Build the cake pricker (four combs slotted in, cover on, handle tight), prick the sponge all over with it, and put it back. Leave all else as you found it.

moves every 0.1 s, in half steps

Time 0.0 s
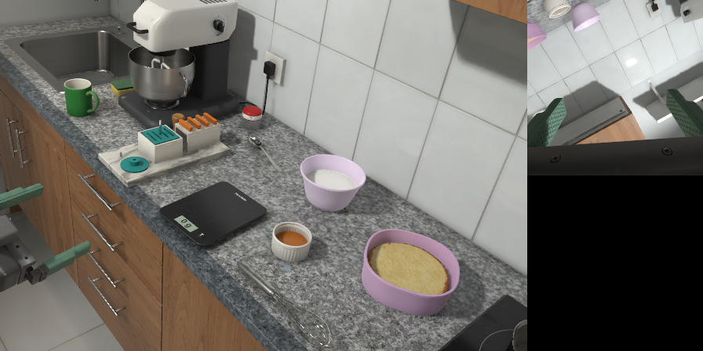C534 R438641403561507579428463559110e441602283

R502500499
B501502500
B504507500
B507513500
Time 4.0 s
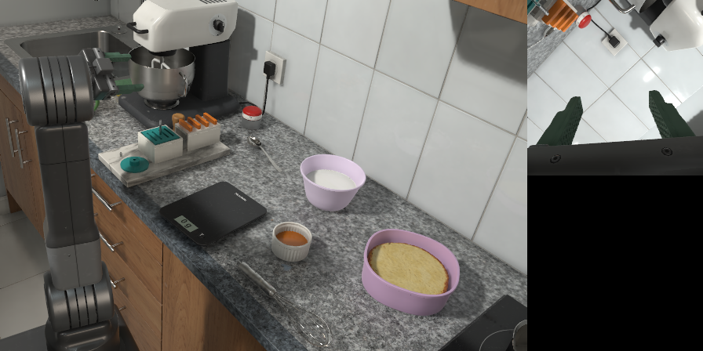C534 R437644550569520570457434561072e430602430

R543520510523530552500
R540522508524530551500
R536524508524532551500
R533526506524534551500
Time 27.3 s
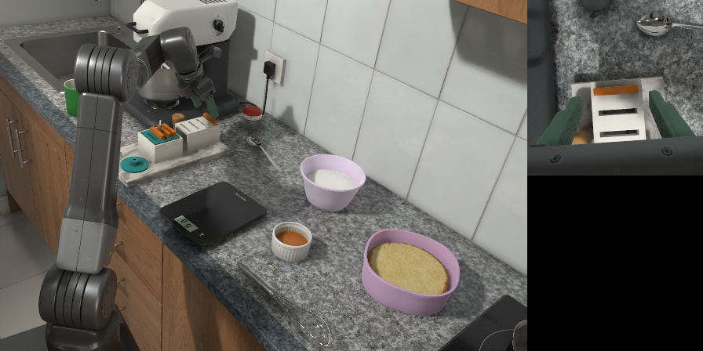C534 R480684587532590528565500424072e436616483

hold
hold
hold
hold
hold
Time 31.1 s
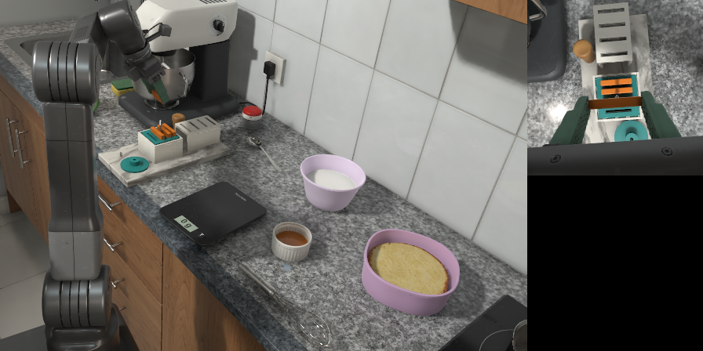C534 R448664561533590528565500424055e428605454

R471538474
R485552486
R496550495
R501538497
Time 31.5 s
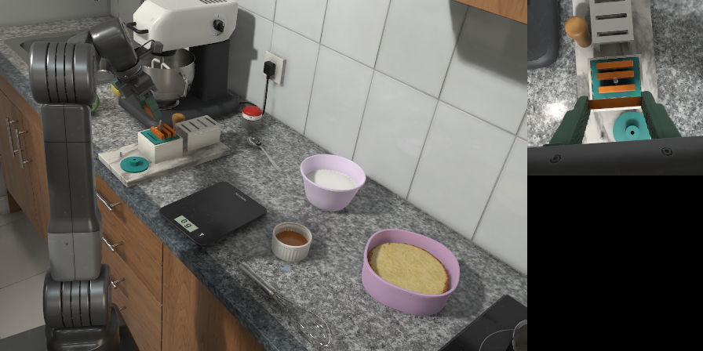C534 R445674558533590528565500424055e427604451

R501520497
hold
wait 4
R502498499
R504498499
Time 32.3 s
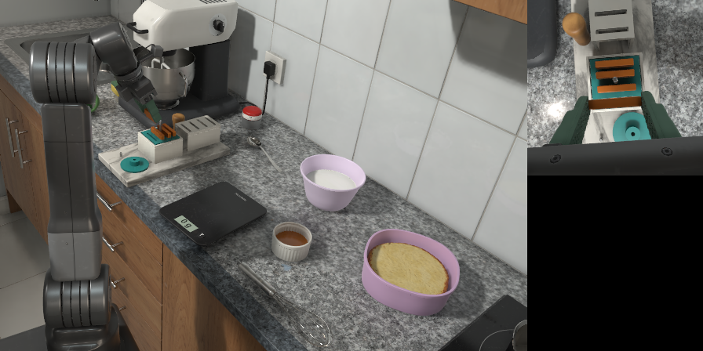C534 R445676558533590528565500424055e427604452

hold
hold
hold
R501512497
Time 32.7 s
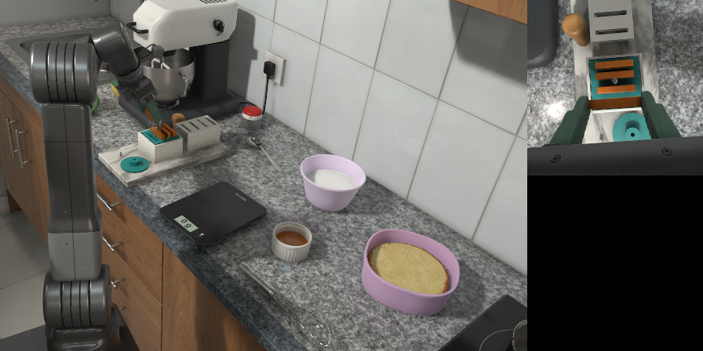C534 R445676558533590528565500424055e427604452

R501526497
R501540497
R499546498
R501542497
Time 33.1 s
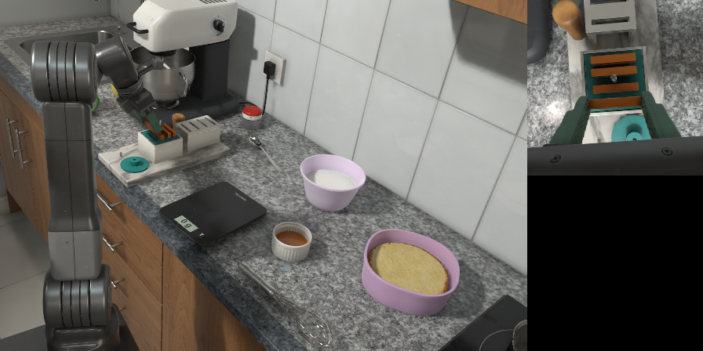C534 R445684558533590527565500424055e427605454

R501530497
R501522497
R499516498500500500510
R501510497
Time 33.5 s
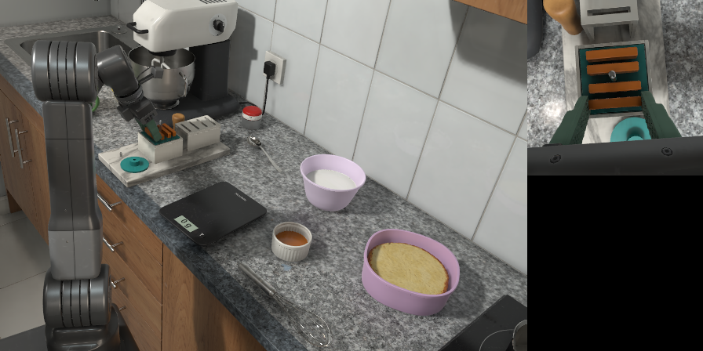C534 R445690558533590527565500424055e426605456

R501504497
hold
hold
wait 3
R499482498
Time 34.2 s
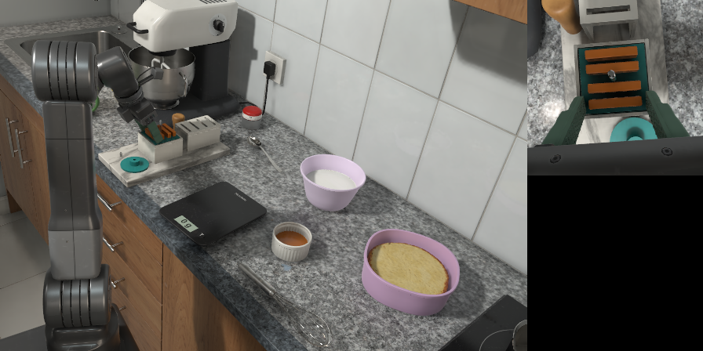C534 R445691558533590527565500424065e426605456

R499466496
R497466490501496502500
R492476482499490503500
R483488466497480503500
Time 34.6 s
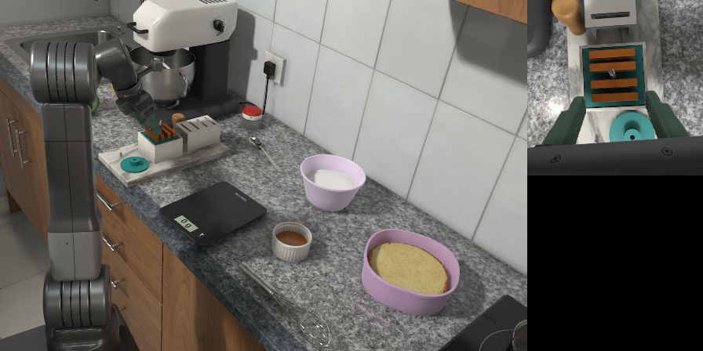C534 R444684556531591528568500426065e427604451

R474502451497472503500
R471510448497468503500
R472518452497468503481
R478532463497476503500
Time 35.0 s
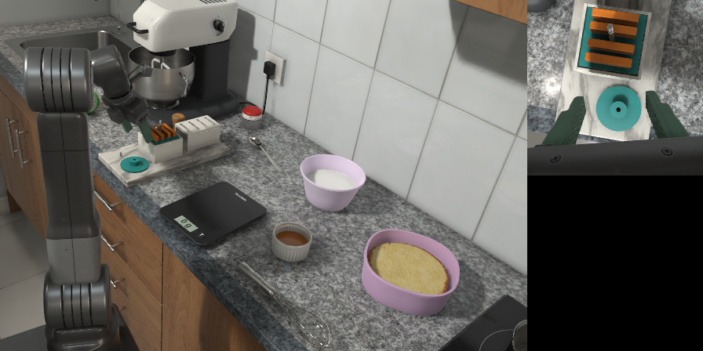C534 R438686546522592532583500444065e429603440

R485544473499488503500
R493544485
R498538494
R502522499498500501500
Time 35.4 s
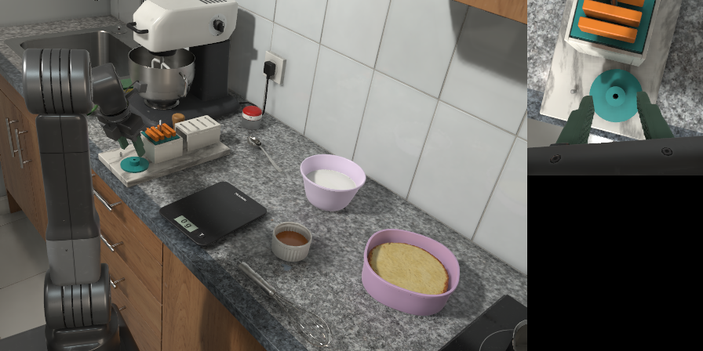C534 R435696542519593533586500448046e428602440

R502506499
hold
hold
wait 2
R504512505502498499500
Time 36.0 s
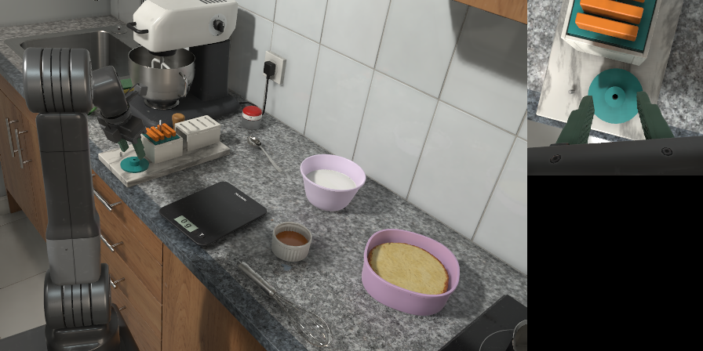C534 R436697542519593532586500448046e428603441

R506526511
R504532507
R503530501500500500474
R502518499
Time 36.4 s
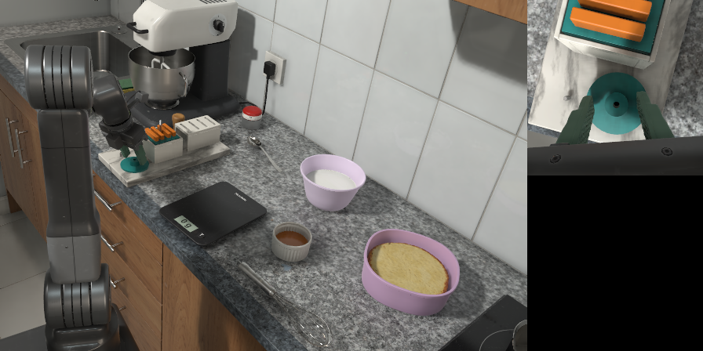C534 R436703544519593533586500449046e427603445

R502508499
R501502497
hold
hold
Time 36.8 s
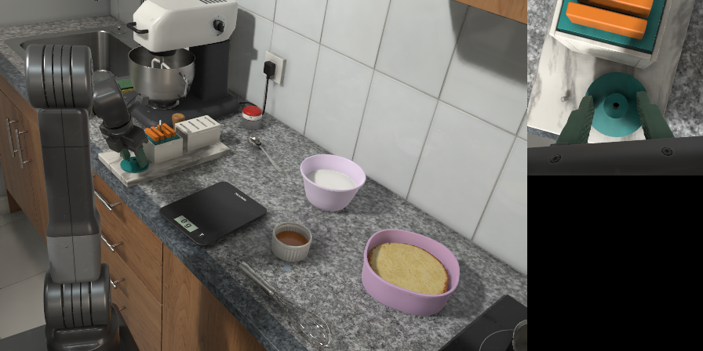C534 R436704544519592533586500449046e427603445

hold
hold
hold
R501482497
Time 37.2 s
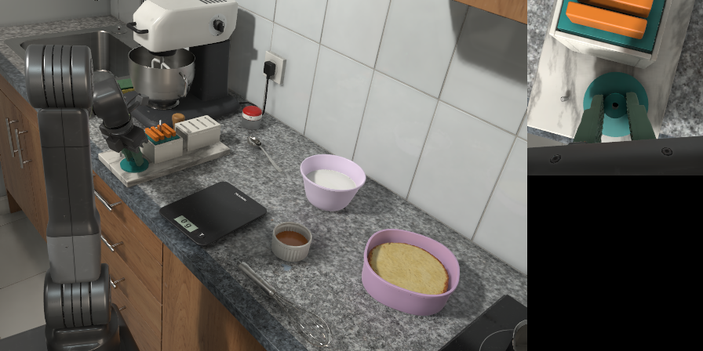C534 R436704544519592533586500449024e427603445

R501462497500500500496
R502436499
R502416499
R503410501
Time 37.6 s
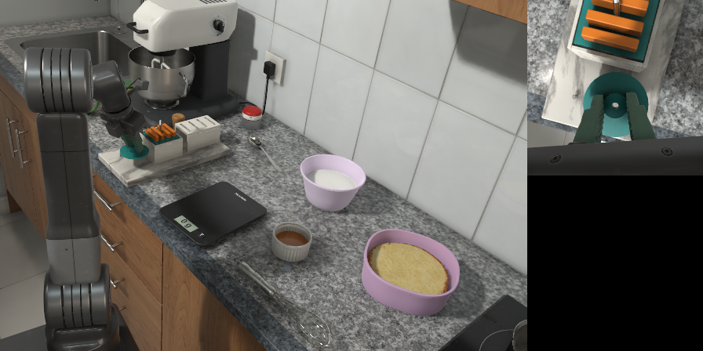C534 R436694544519592533586500449024e429602439

R506414505500502500500
R516434516500508500500
R524456528500514500500
R535478546500524500500
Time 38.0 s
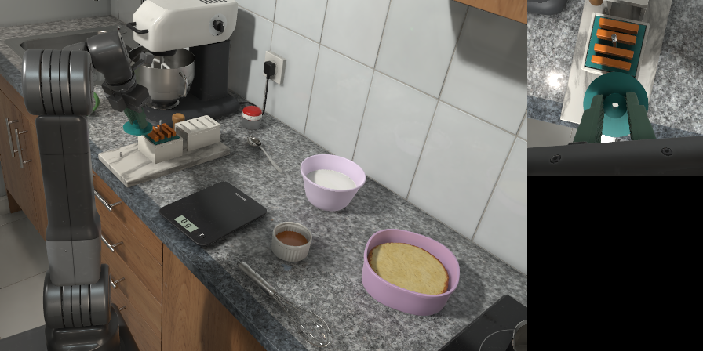C534 R439676548521593532583500444024e429602439

R544492560500532500500
R546498561500532500500
R540500553500528500500
R527504533502518499500
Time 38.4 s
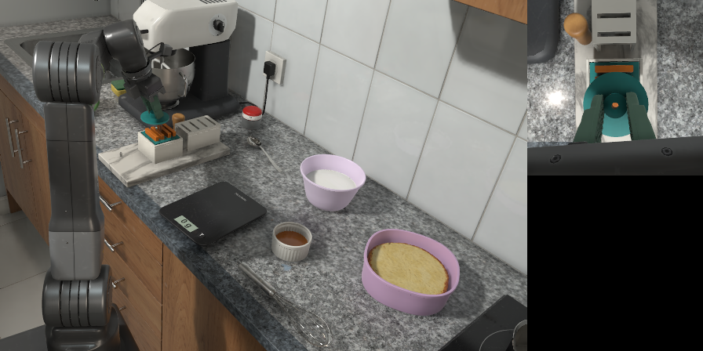C534 R447675559526593526570500428024e428605455

R516508518502510499500
R508506504
R502502499
hold
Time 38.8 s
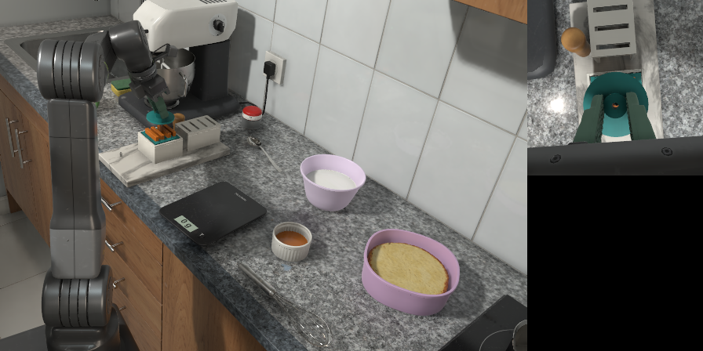C534 R451677563528593525565501424024e428606458

R499498498
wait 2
R501506497
R501514496
R501520496
